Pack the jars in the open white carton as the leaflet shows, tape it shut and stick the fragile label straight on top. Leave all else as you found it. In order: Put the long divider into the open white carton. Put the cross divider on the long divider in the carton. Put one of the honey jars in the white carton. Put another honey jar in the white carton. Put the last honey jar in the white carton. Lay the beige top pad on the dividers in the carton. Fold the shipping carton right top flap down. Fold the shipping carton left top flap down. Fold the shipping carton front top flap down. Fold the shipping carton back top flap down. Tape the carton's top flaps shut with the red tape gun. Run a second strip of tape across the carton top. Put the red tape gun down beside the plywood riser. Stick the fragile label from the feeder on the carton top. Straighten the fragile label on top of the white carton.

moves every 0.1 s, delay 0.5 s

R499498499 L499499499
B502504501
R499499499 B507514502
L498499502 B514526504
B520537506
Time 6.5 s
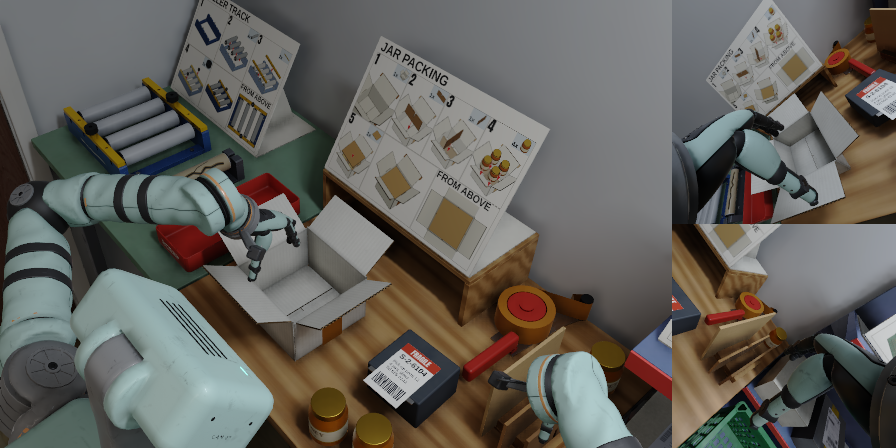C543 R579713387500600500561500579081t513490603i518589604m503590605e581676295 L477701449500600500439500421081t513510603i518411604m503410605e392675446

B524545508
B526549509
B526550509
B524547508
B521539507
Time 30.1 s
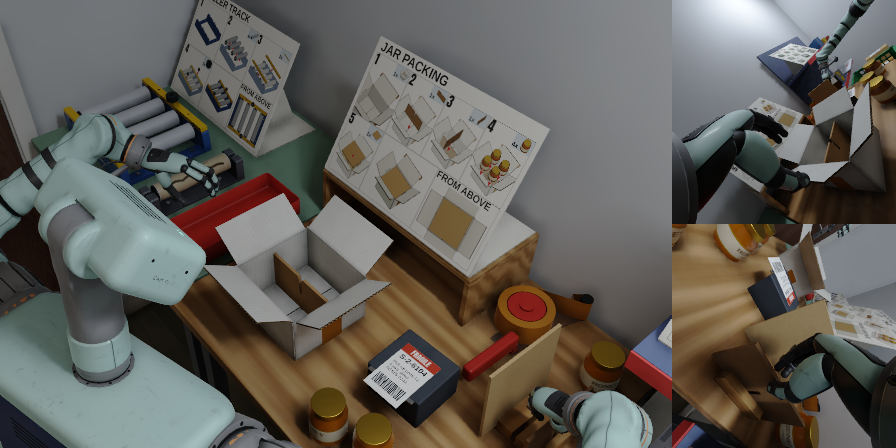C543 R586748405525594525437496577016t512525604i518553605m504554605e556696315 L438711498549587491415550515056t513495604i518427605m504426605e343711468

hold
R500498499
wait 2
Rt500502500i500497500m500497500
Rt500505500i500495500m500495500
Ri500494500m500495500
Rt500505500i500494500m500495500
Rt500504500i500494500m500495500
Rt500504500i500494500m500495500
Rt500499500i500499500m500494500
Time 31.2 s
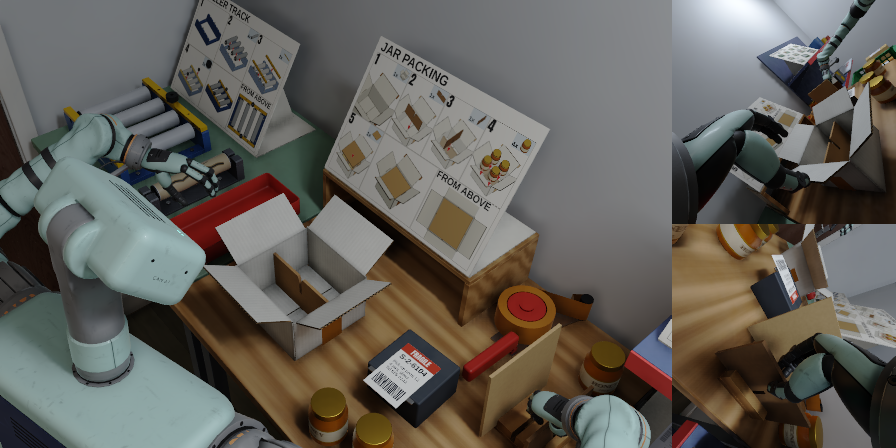C543 R586749404525594525437496577012t512527604i518551606m504552605e556696315 L438711498549587491415550515056t513495604i518427605m504426605e343711468

Rt501506498i499495498m500499499
Rt501512496i499493497m500499498
Rt502517494i499491496m500498498
Rm500497498
Ri499490496m500495498
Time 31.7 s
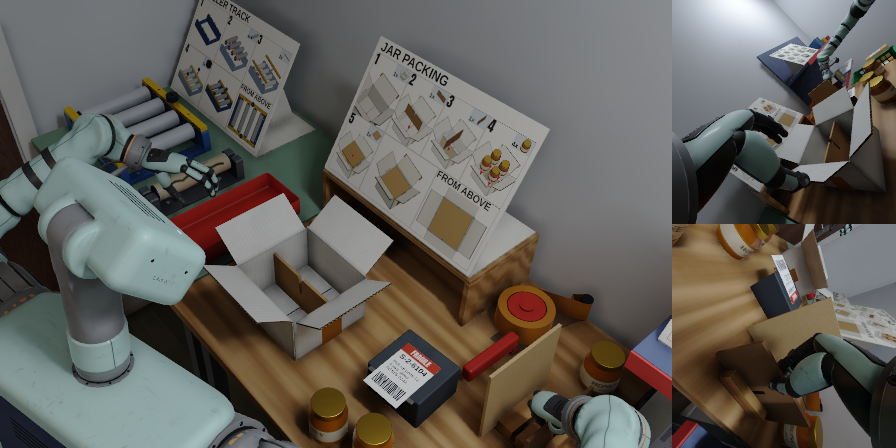C543 R586749404525594525437496577003t512530605i518545606m504545606e556696315 L438711498549587491415550515056t513495604i518427605m504426605e343711468

R499496499
R499486499
R498475499
R493466500e500477497
R487460502e500473498
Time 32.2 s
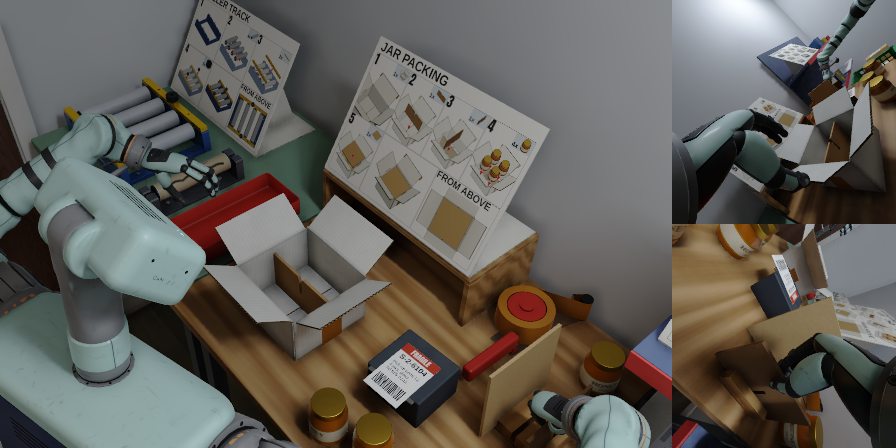C543 R586749404525594525437496577001t513532604i518545606m504546605e556696315 L438711498549587491415550515056t513495604i518427605m504426605e343711468

R482456503e499472497
R479455503e497470498
R479454503
R478455504
R477457506500499501500
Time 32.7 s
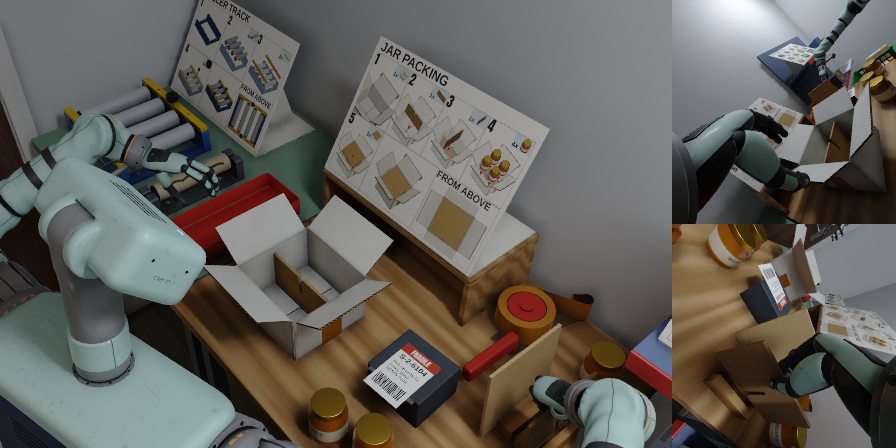C543 R584735405525594524437497578001t513531604i517545606m504546605e556686314 L438711498549587491415550515056t513495604i518427605m504426605e343711468

R475463508
R471472514500498500500
R466482519500496500500
R462490525500495500500
R459496528500495500500
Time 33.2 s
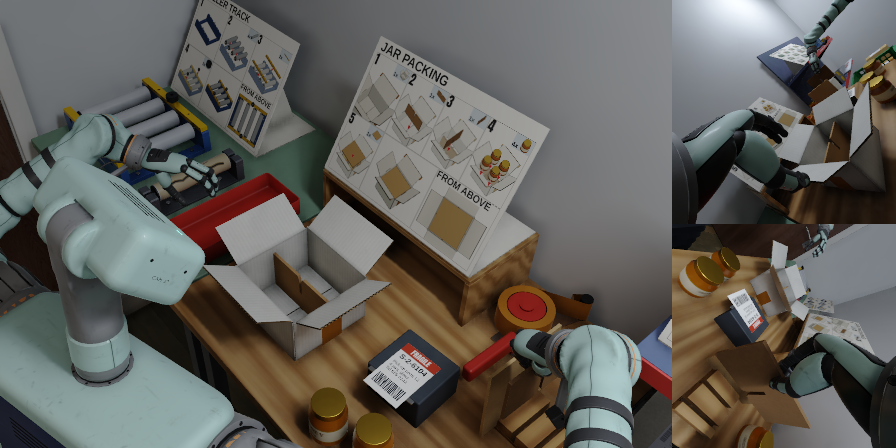C543 R572711408525594524437497577001t513531604i517545606m504546605e553671312 L438711498549587491415550515056t513495604i518427605m504426605e343711468

R458498529500495500500
R458498530500495500500
R458498530500495499500
R458499529500495499500t501514495
R458499529501495500500
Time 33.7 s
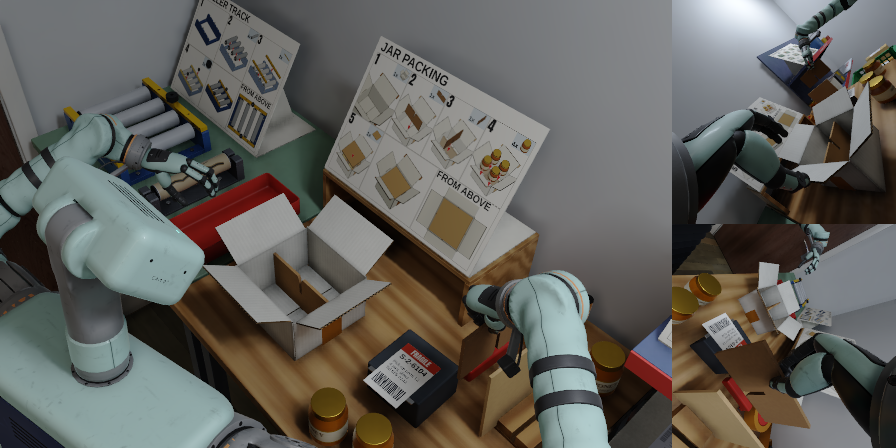C543 R553702420524594525432498573001t513532604i517545606m504546605e559677323 L438711498549587491415550515056t513495604i518427605m504426605e343711468

R458500529501495500500
R459502529500495500500
R459504529500495500500
R460508529500495500500
R461511529500495500500
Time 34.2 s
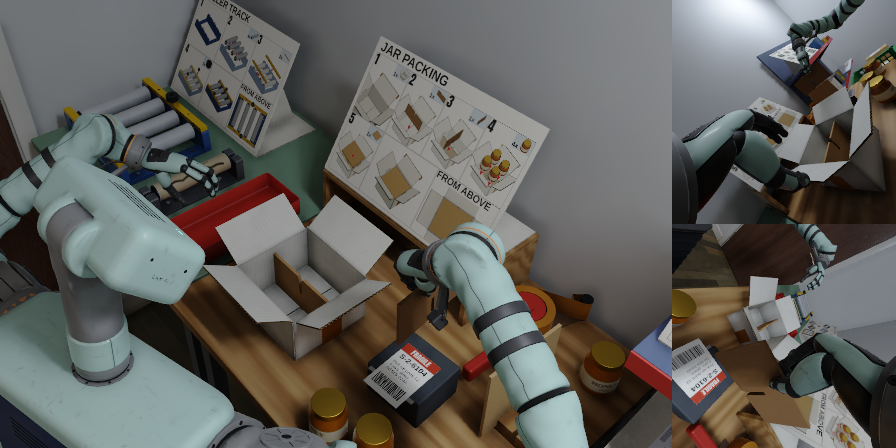C543 R530702437523594526425500566001t512532604i517545606m504546605e563683348 L438711498549587491415550515056t513495604i518427605m504426605e343711468

R463514529501496500500
R463516529501496501500
R463518528500496501500
R464519528500496500500
R464518529501496500500
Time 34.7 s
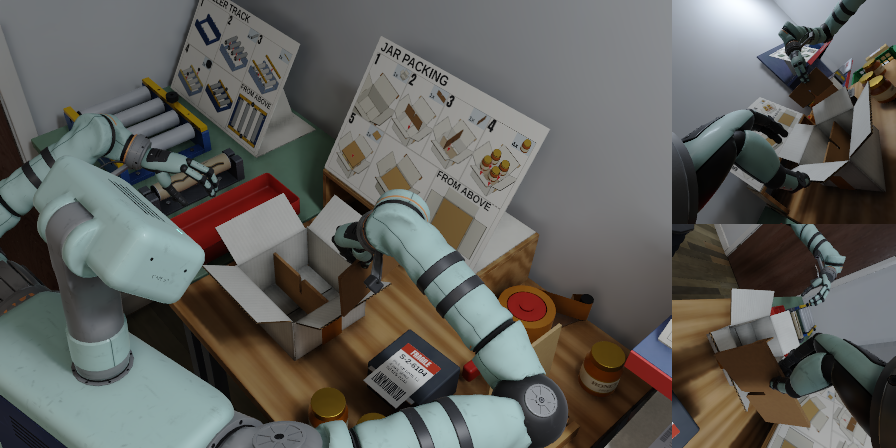C543 R507706454522594527419502559001t512531604i517545606m504546605e558686374 L438711498549587491415550515056t513495604i518427605m504426605e342711468

R466517527501496500500
R480510516
R494503504
hold
hold
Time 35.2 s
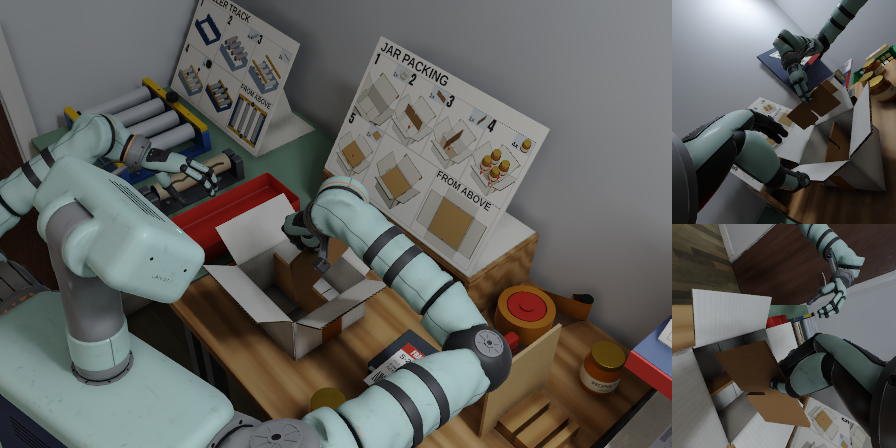C543 R486716471520594528415502553001t512531604i517545606m504546605e545691395 L438711498549587491415550515056t513495604i518427605m504426605e342711468

hold
hold
R501499499
hold
R502499498
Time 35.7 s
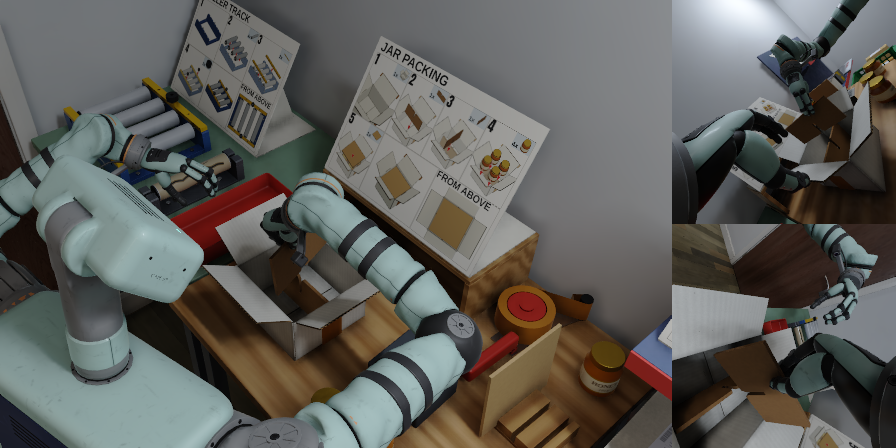C543 R481719476519594529414502551001t512531604i517545606m504546605e540693400 L438711498549587491415550515056t513495604i518427605m504426605e342711468

hold
hold
hold
R501502498503499504500
R503506498506499507500
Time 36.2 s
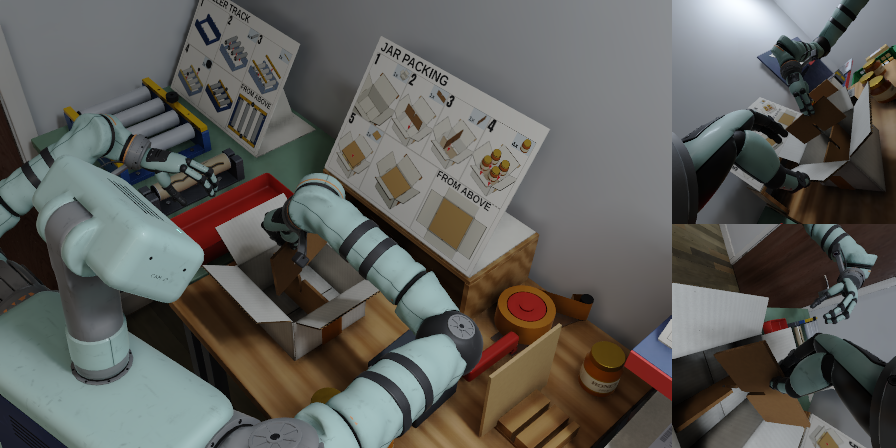C543 R481719476519594529414502551001t512531604i517545606m504546605e540693400 L438711498549587491415550515056t513495604i518427605m504426605e342711468

R503508498505499506500
R501509498502501502500
R498507500500507500500
R496504501500513500500
R496502501500517500500e494503505
R496501501500517500500
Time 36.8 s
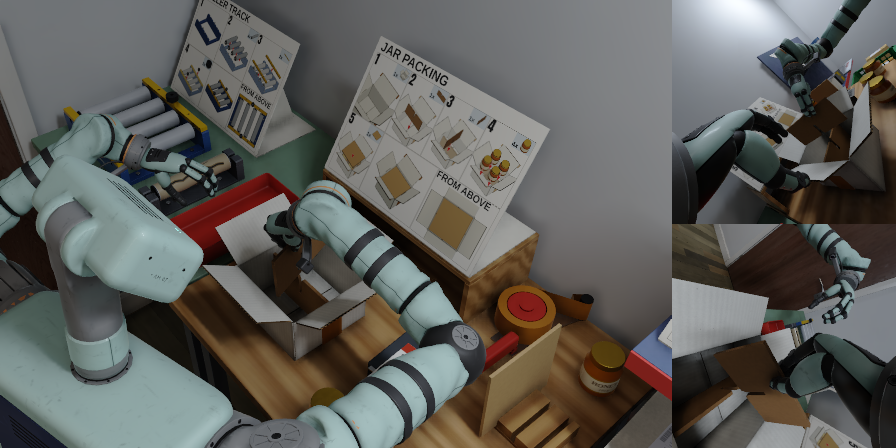C543 R482721476513593534414494550001t512531604i517545606m504546605e542700396 L438711498549587491415550515056t513495604i518427605m504426605e342711468

R497502501501515500500
R498503500501511500500
R499504499500506500500
R500505499
R500507499
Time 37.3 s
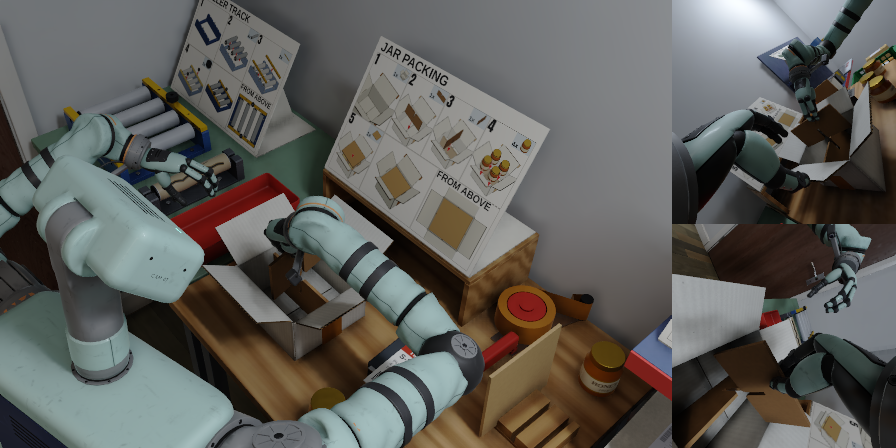C543 R480725477519593531426493567001t512532604i517545606m504546605e540701398 L438711498549587491415550515056t513495604i518427605m504426605e342711468

R500509498
R500511498
R500512498
R500513499
R500514499
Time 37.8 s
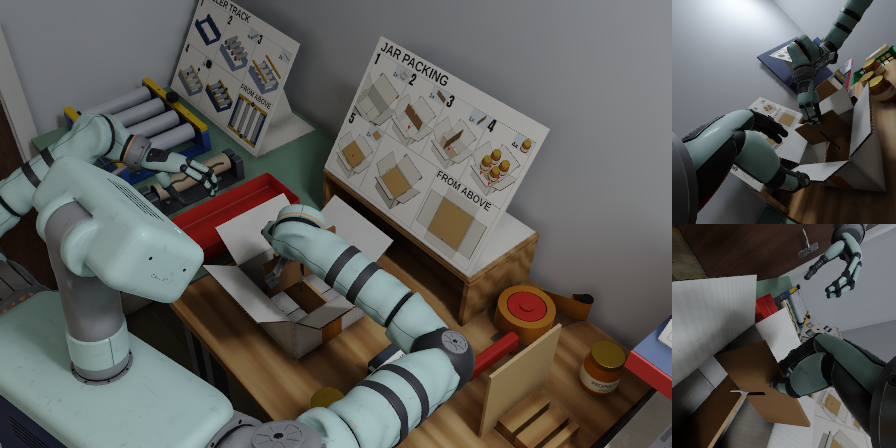C543 R480728477523593528436493576001t512532604i517545606m504546605e538703399 L438711498549587491415550515056t513495604i518427605m504426605e343711468

R500514498
R501514498
R501514499
R500514499
R500514498
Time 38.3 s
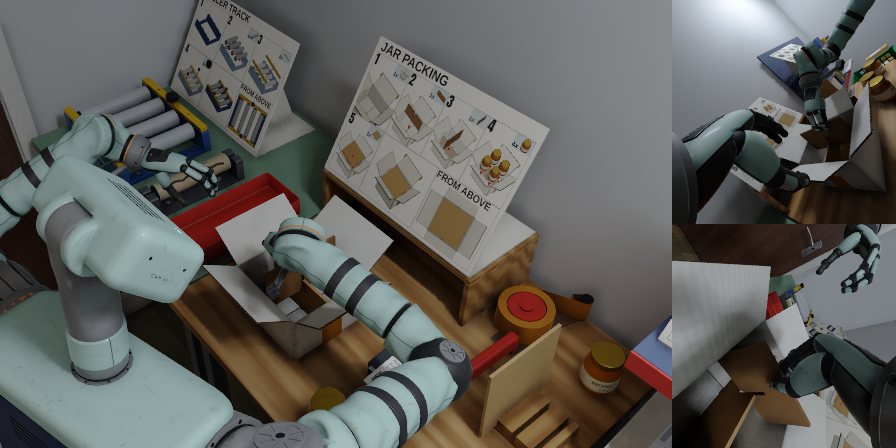C543 R480737477523593528436493576001t512532604i517545606m504546605e538708398 L438711498549587491415550515056t513495604i518427605m504426605e342711468

R500512498
R500510498
R500507499
R500503499
hold
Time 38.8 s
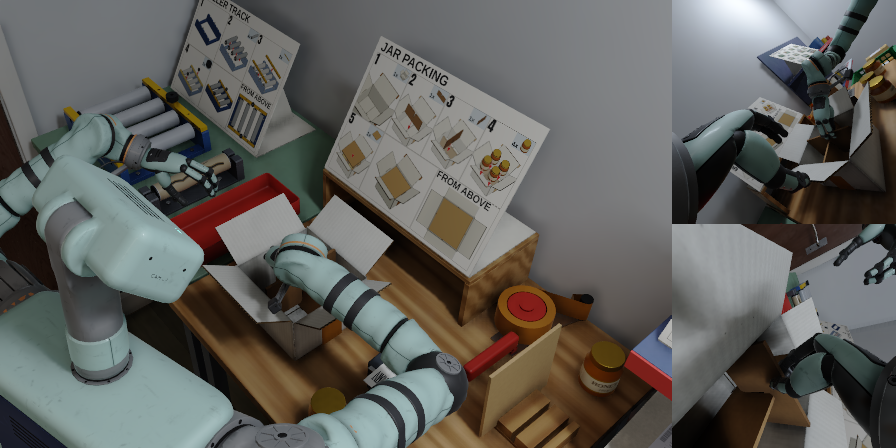C543 R480745477523593528436493576001t512531604i517545606m504546605e537713396 L438711498549587491415550515056t513495604i518427605m504426605e342711468

hold
hold
hold
Rt500507498i500495499m500497499
Rt501500500i500499500m500499500
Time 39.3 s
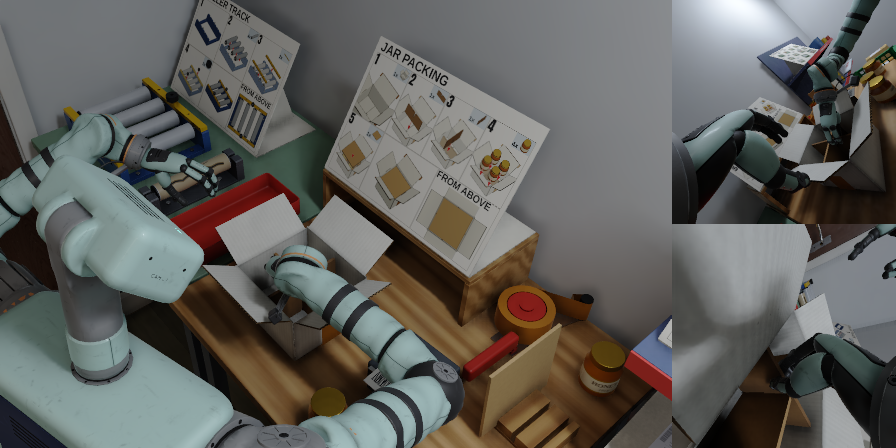C543 R480749477523593528436493576001t512532604i517545606m504546605e536716395 L438711498549587491415550515056t513495604i518427605m504426605e342711468

Rt500499500i500501500m500501500
Rt500499500i500502500m500502500
Rt500499500i500503500m500503500
Rt500498500i500503500m500503500
Rt500493499i500508499m500507499
Rt500495499
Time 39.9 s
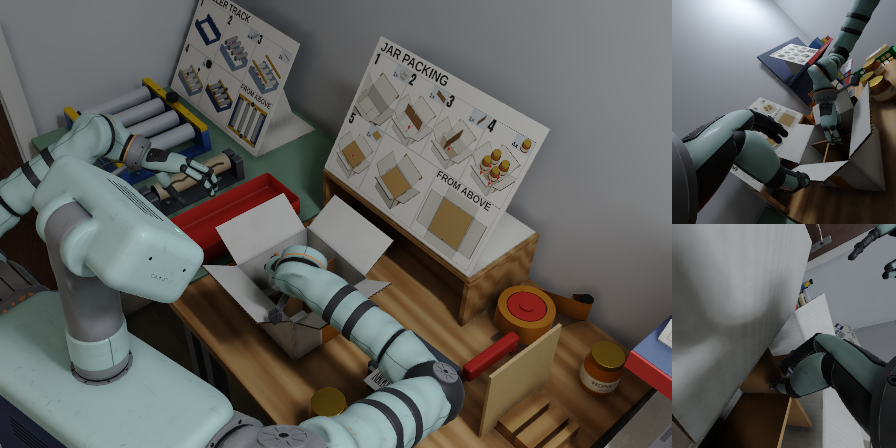C543 R480749477523593528436493576004t512530605i517546606m503546606e536716395 L438711498549587491415550515056t513495604i518427605m504426605e343711468

Rt501497500
Ri500502500
hold
hold
hold
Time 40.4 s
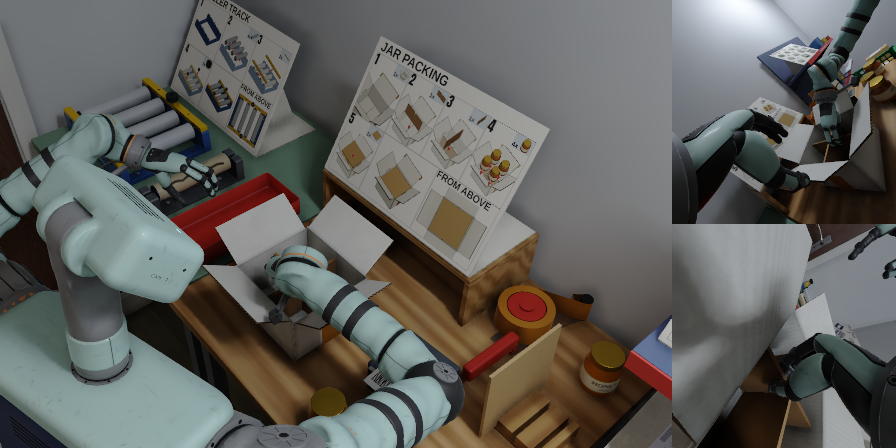C543 R480749477523593528436493576015t512525604i517553605m503553605e536716395 L438711498549587491415550515056t513495604i518427605m504426605e343711468

R500498498
hold
R500498498
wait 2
R501484496500499500500t500497500i500502500m500502501
R503469492499498500500t500492500i500508500m500508501
R506466480498495500500t500486500i500513500m500513500
R510469467497491501500t500483500i500517500m500517500
R513470461497489501500t500482500i500518500m500518500
R513471459496489501500t500485500i500515500m500515500
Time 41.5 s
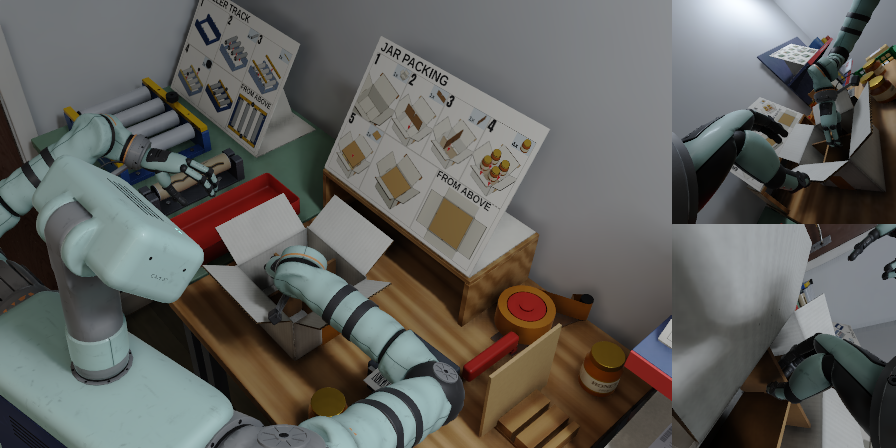C543 R480748477523593528436493576018t513524605i517555605m503555605e537714395 L438711498549587491415550515056t513495604i518427605m504426605e343711468

R513475459496489501500
R512480460496488501500
R512488460495488502500
R513496459495489502500
R513505459496489501500
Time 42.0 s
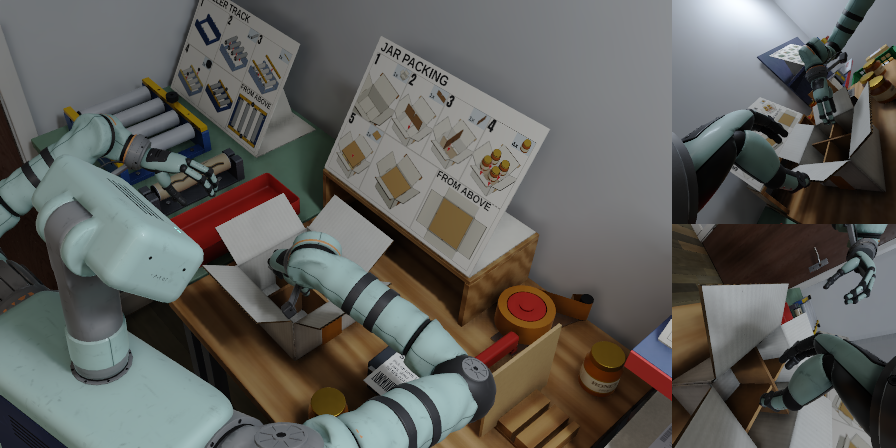C543 R484731462518594528426495567059t513504605i517576606m503575606e549702386 L438711498549587491415550515056t513495604i518427605m504426605e343711468

R513513459496488501500
R513520459495488501500
R513524459495489501500e505512460
R513525459496489501500
R512524461496489501500
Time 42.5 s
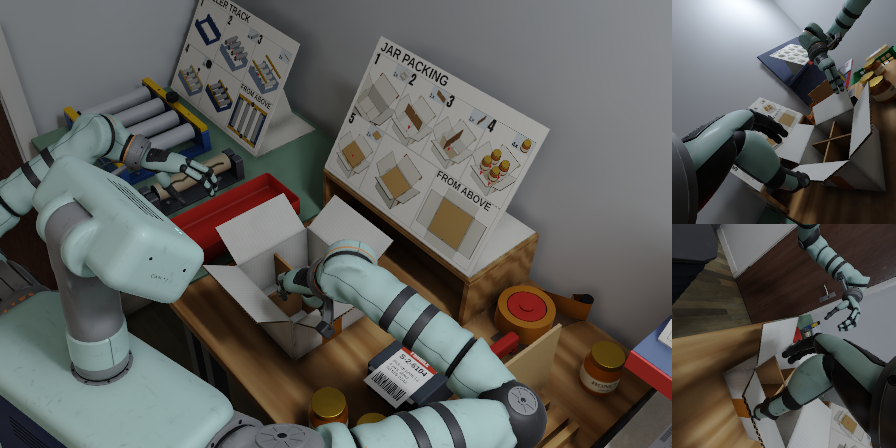C543 R491725440511596524413497550072t513497605i517582606m503582605e559697367 L438711498549586491415550515056t513495604i518427605m504426605e342711468

R507514476
R502504492498498500500
hold
R499499499
R499501499
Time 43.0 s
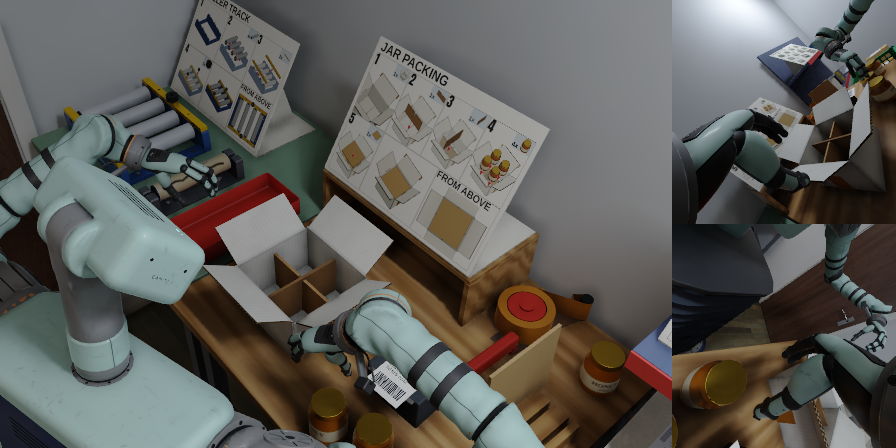C543 R498737418504598519405498530072t513497605i517582606m503582605e561701345 L438711498549587491415550515056t513495604i518427605m504426605e343711468

R500512498
R500522498
R500524498
R500520499
R500511499
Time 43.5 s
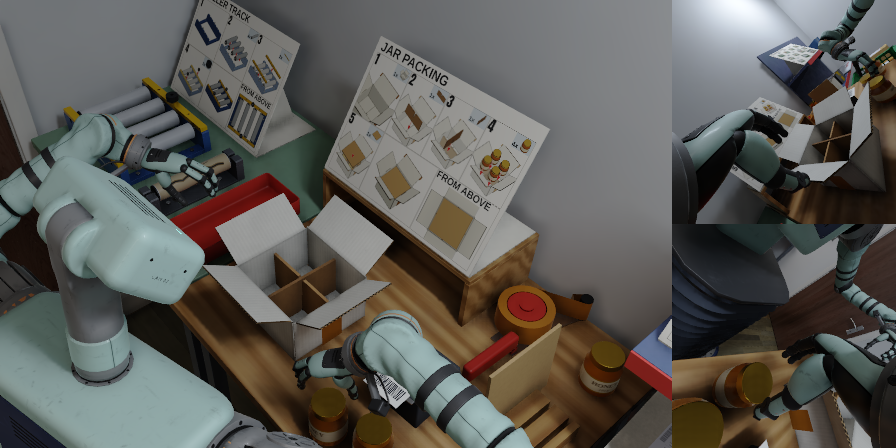C543 R499740414503598517404498526072t513497605i517582606m503582605e561701343 L438711498549587491415550515056t513495604i518427605m504426605e343711468

hold
hold
hold
Rt500504500i500496500m500495500
Rt500510500i500490500m500489500
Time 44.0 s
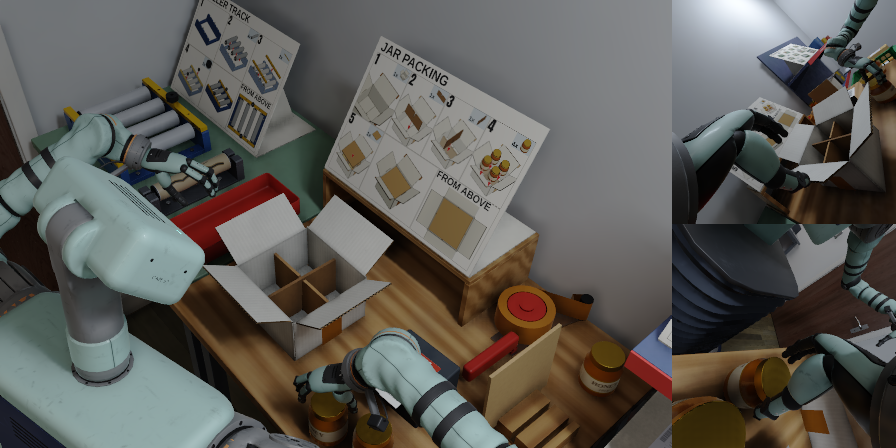C543 R499751414503598517404498526072t513497605i517582606m503582605e559708342 L438711498549587491415550515056t513495604i518427605m504426605e343711468

Rt500510500i500489500m500488500
Rt500509500i500490500m500488500
Rt500509500i500498500m500494500
Rt500506500i500497500m500498499
Rt501524497i500486499m500493498
Rt503539489i500474495m501486496
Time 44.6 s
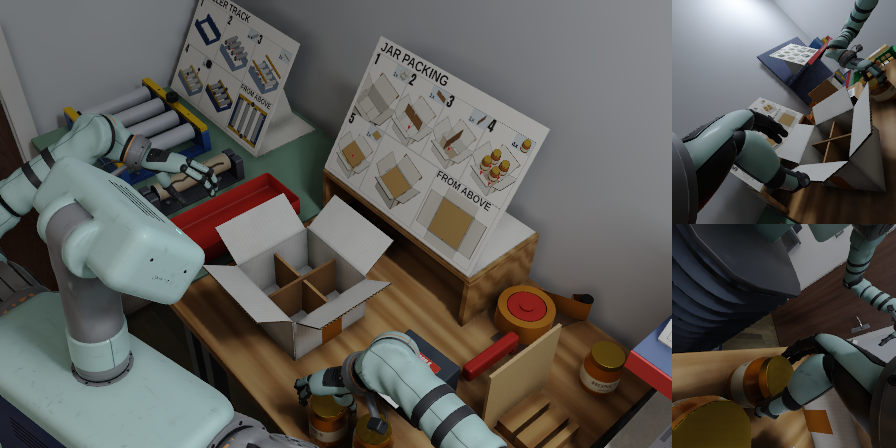C543 R499751414503598517404498526059t513503605i517575606m503575606e559708342 L438711498549587491415550515056t513495604i518427605m504426605e343711468

Rt503543487i499472494m501484496
Rt503543485i499470492m501481495
R498491499i499469492
R497478500t503543485
R493465503i499471493m500482496
R487455506500498500500
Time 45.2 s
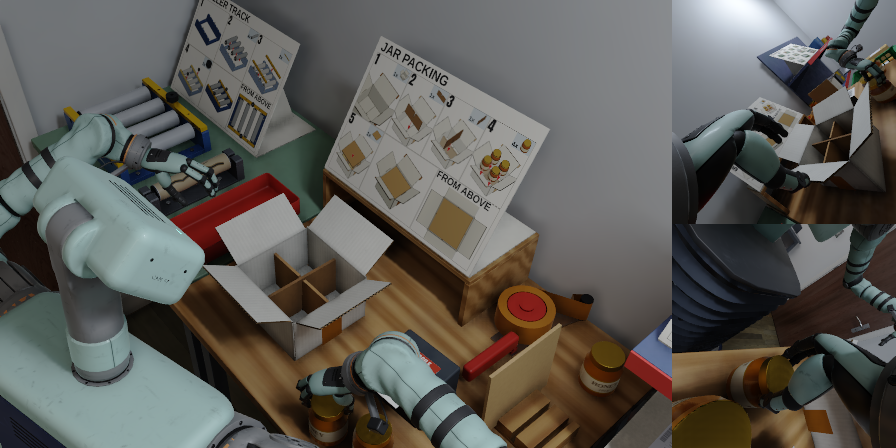C543 R499751414503598517404498526050t513509605i518571606m504571605e559708342 L438711498549587491415550515056t513495604i518427605m504426605e343711468

R483450508
R482450509
R482453512500498501500
R483458515
R485464520501498500500
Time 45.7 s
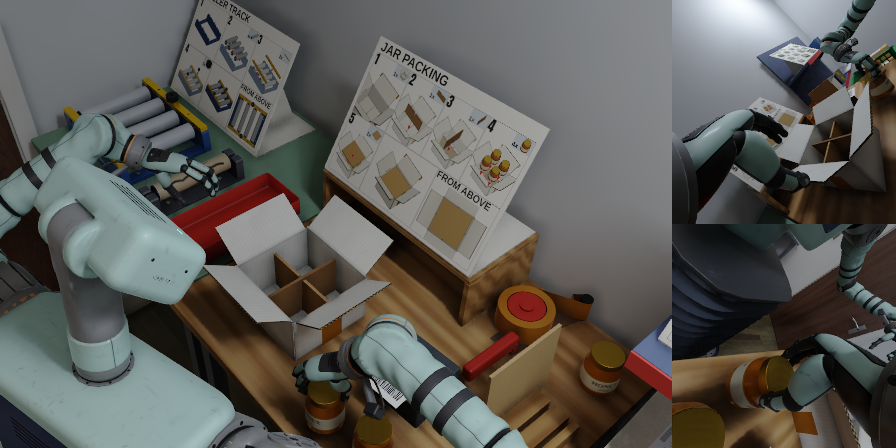C543 R496738416503598517403499525049t513508605i518570605m503570605e561701348 L438711498549587491415550515056t513495604i518427605m504426605e343711468

R487471527501498500500
R488479534
R490488540501499500500
R492493544501498500500
R493497547
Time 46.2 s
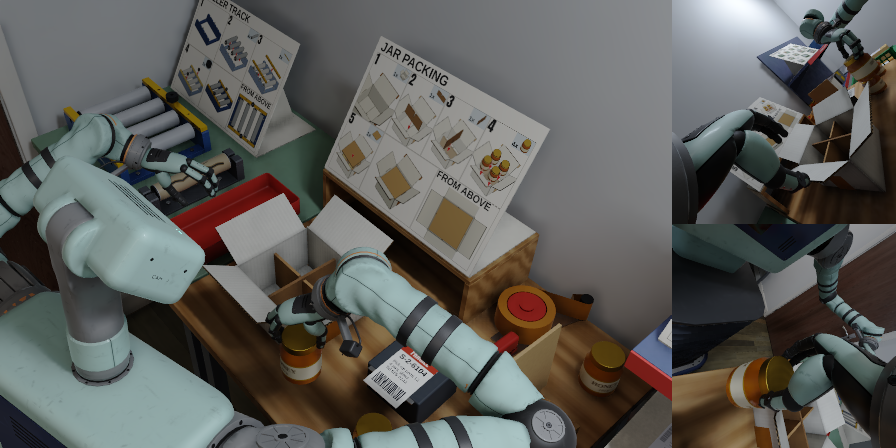C543 R486714424503598517402499522049t513508605i518570605m503570605e560687366 L438711498549587491415550515056t513495604i518427605m504426605e343711468

R495500549501499500500
R498503549
R501506548502499500500
R504508547502498500500
R507511547
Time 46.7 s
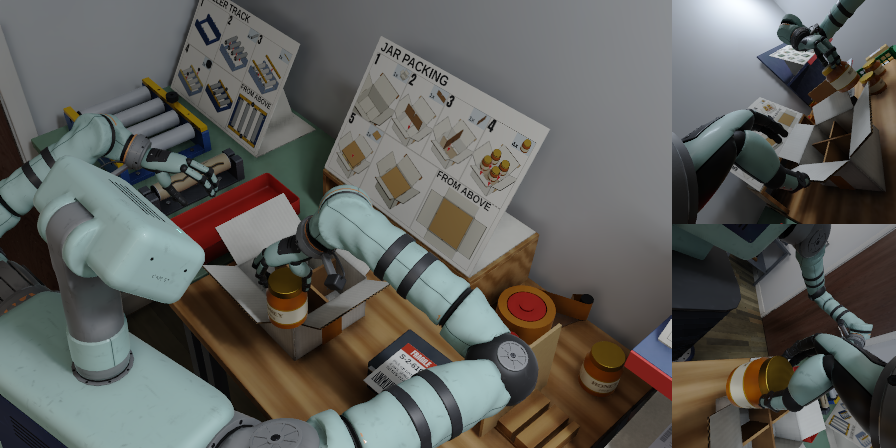C543 R481709448502599516402499519049t513508605i518570605m503570605e551685387 L438711498549587491415550515056t513495604i518427605m504426605e342711468

R510512547502499500500
R511513547
R511514547502499499500
R509511534
R504505513
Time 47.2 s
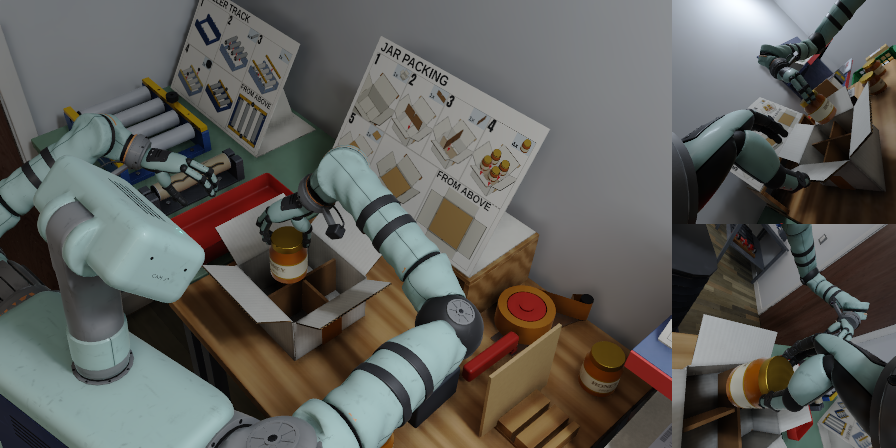C543 R482713476501599516401498516049t513508605i518570605m503570605e536687404 L438711498549587491415550515056t513495604i518427605m504426605e342711468

hold
hold
hold
hold
hold
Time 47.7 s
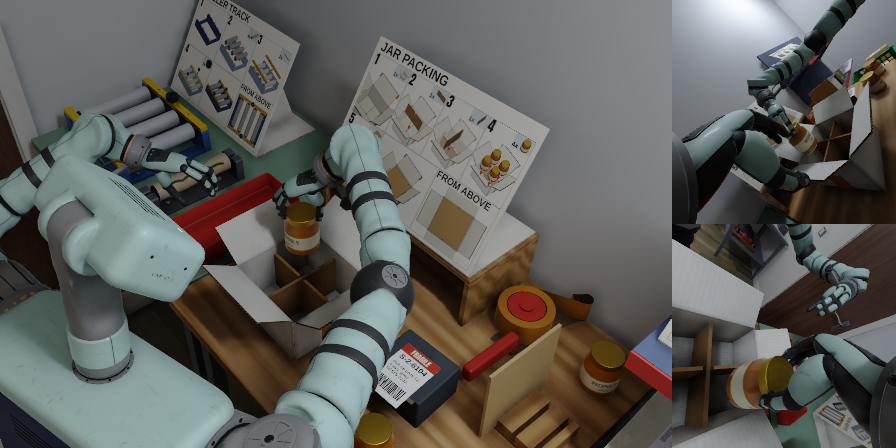C543 R486720496500599517401498514049t513508605i518570605m503570605e517686416 L438711498549587491415550515056t513495604i518427605m504426605e342711468

hold
hold
hold
R501509497
R501522497501500500500
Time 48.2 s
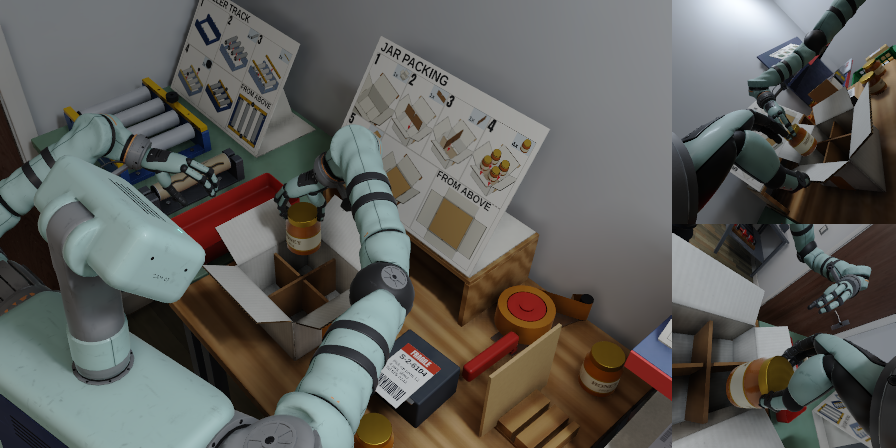C543 R486720496501598518401499514049t513508605i518570605m503570605e518687416 L438711498549587491415550515056t513495604i518427605m504426605e342711468

R500529498
R500531498
R500532497
R500531497
R500526497
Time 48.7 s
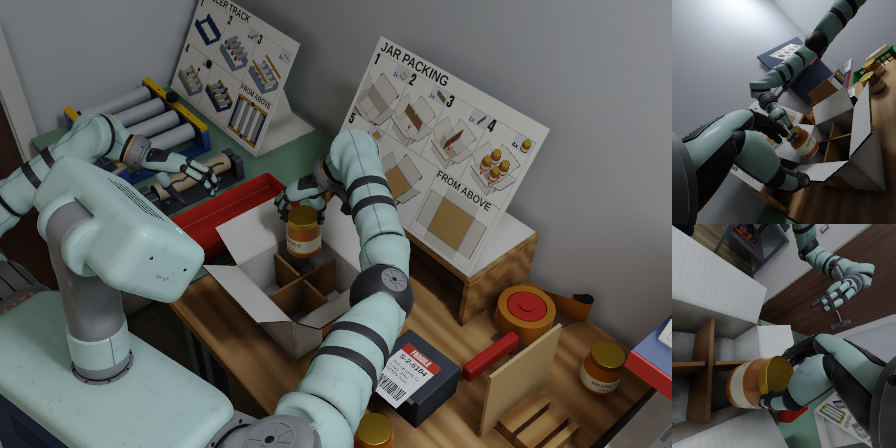C543 R486726496501598518401499514049t513508605i518570605m503570605e518690416 L438711498549587491415550515056t513495604i518427605m504426605e342711468

R500520497
R500514498
R500509498
R500502497
R500498497
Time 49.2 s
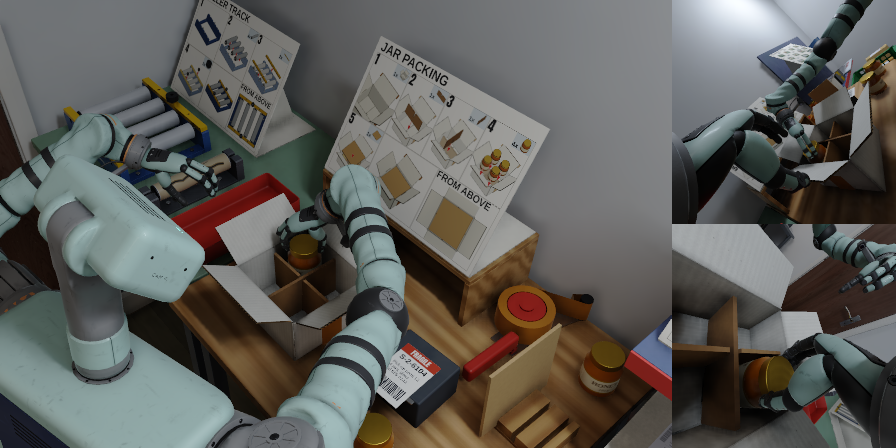C543 R486744496501598518401498514049t513508605i518570605m503570605e516700415 L438711498549587491415550515056t513495604i518427605m504426605e342711468

hold
hold
R500499498t501524496i499485498m501491498
Rt501500500i500499500m500499500
R501498498t500499500i500501500m500501500
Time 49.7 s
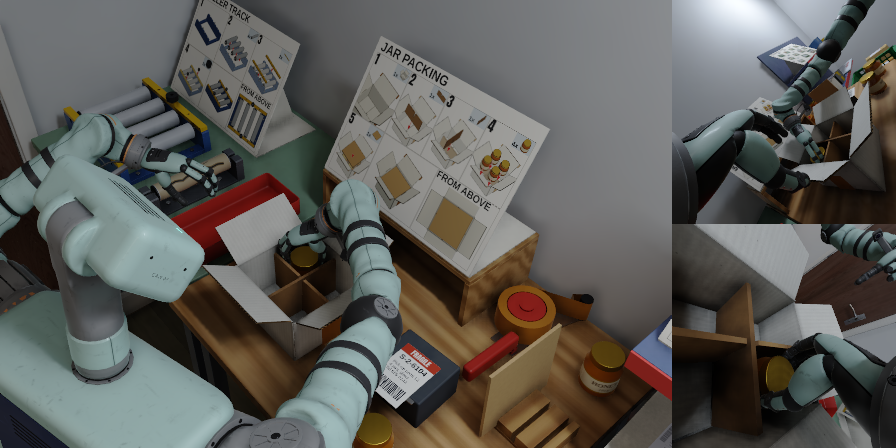C543 R486749496501598519401498514049t513508605i518570605m503570605e515703415 L438711498549587491415550515056t513495604i518427605m504426605e342711468

Rt500499500i500502500m500502500
Rt500499500i500502500m500502500
Rt500499500i500502500m500503500
Rt500492499i500508500m500507500
Rt500496500i500507500m500506500
Rt500499500i500504500m501502500
Ri500498500m501498500
Rt500503500i500496500m500497500
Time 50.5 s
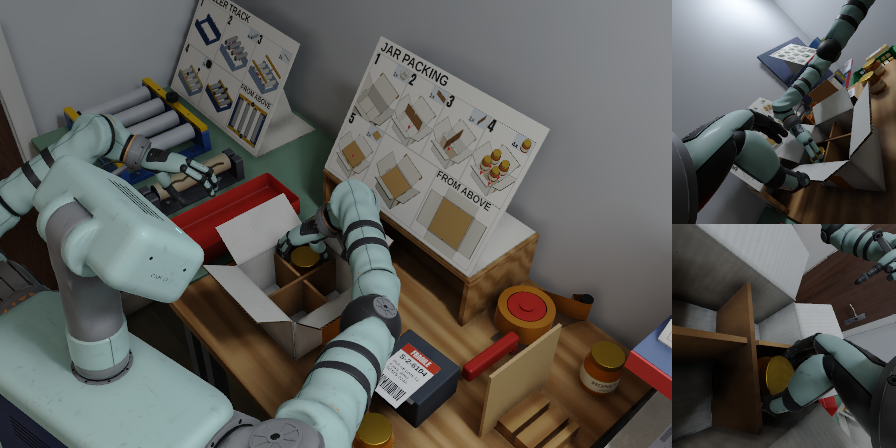C543 R486749496501598519401498514056t513505605i518574605m503573605e514703415 L438711498549587491415550515056t513495604i518427605m504426605e342711468

Ri500496500
hold
Rm500499500
hold
R500497497
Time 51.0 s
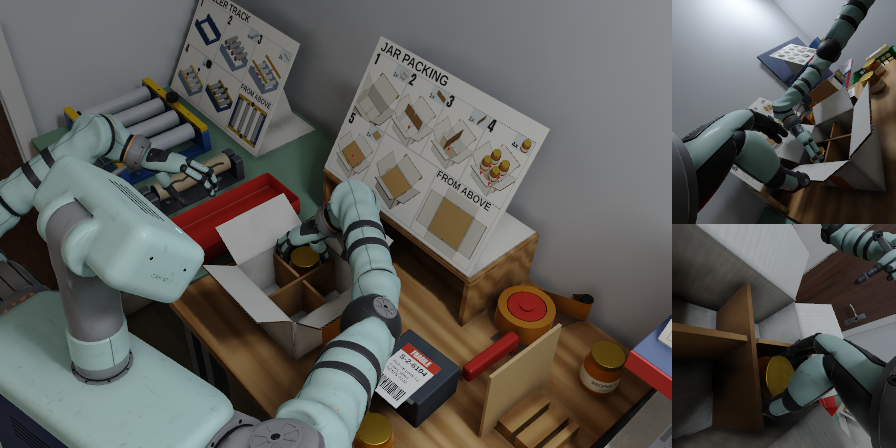C543 R486749496501598519401498514063t513502605i518578606m504577605e514703415 L438711498549587491415550515056t513495604i518427605m504426605e342711468

hold
hold
hold
R500482497t500494500i500506500m500506500
R501466495
R506465483499500501500e524487491
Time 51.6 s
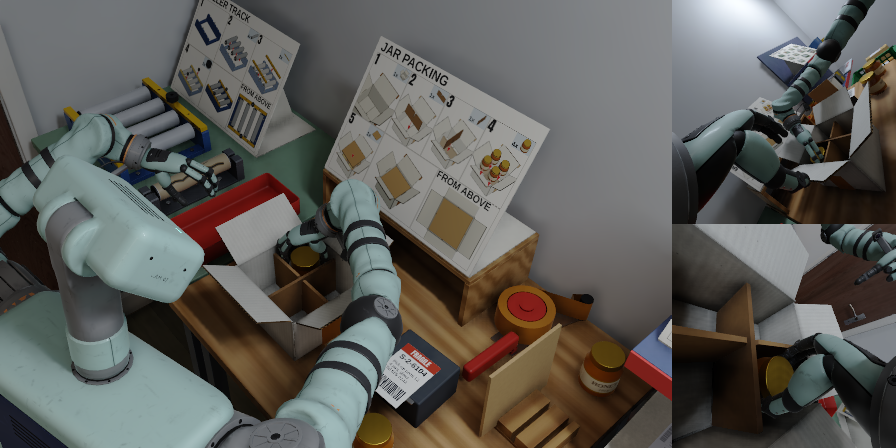C543 R486749496501598519401499514059t513503604i518575606m503575606e515703415 L438711498549587491415550515056t513495604i518427605m504426605e342711468

R511470468498501501500t500498500e539492481
R514474458497501501500
R515478453497501502500
R516480451496501501500
R516483451496501501500
R516488450496502501500
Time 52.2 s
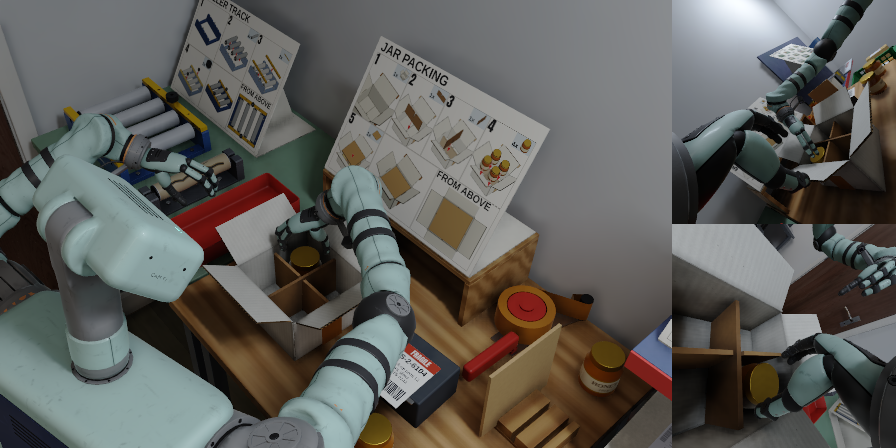C543 R488737491501598518401498515071t513498604i518581606m503581606e527698409 L438711498549586491415550515056t513495604i518427605m504426605e342711468

R517491449496502501500
R518495449496501502500
R518498448496501502500
R517502448496501501500
R517505449496501501500
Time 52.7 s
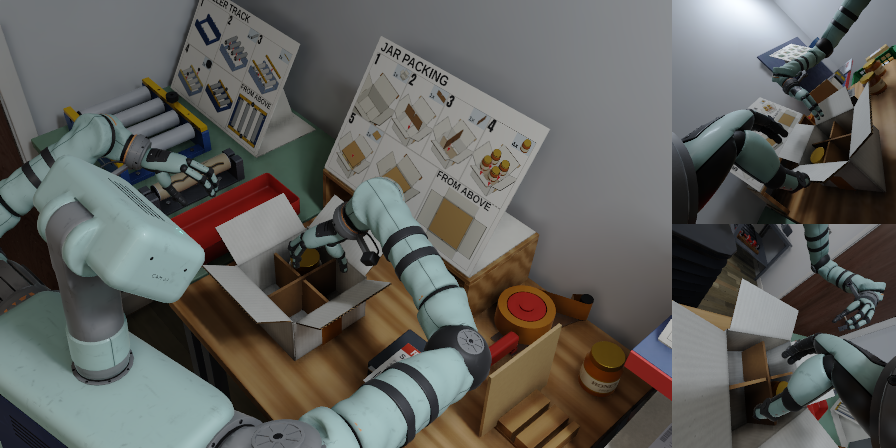C543 R496726466501599514402498518071t513497604i518581606m503581606e548696390 L438711498549587491415550515056t513495604i518427605m504426605e342711468

R517509450496501501500
R516513451496502501500
R516517452496502501500
R516520453496501501500
R515522454496501501500
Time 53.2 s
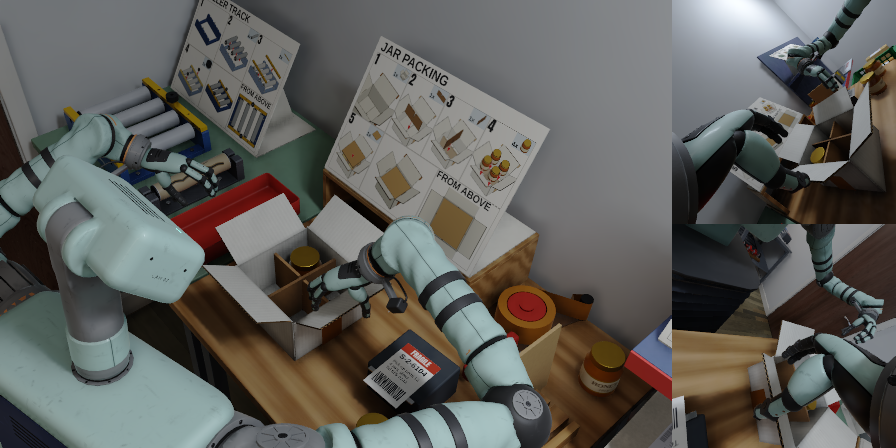C543 R506726438500600509402498521071t513497604i518581606m503581606e560695364 L438711498549587491415550515056t513495604i518427605m504426605e342711468

R514522457496501501500
R509513473
R503504490
hold
hold
